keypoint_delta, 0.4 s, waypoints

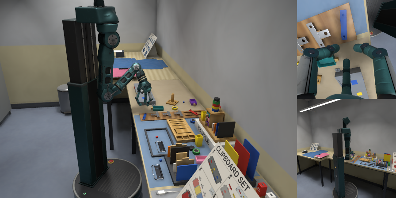R -21 683 1493, 0 100 0, -78 0 63, 37, tips 0 -27 152, 23 14 153, -23 13 152. Base. Camera 1569, 0 40 92, 100 -1 0

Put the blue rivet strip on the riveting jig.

R502501499504500497497500503t500500500i500500499m500500500 B500500498
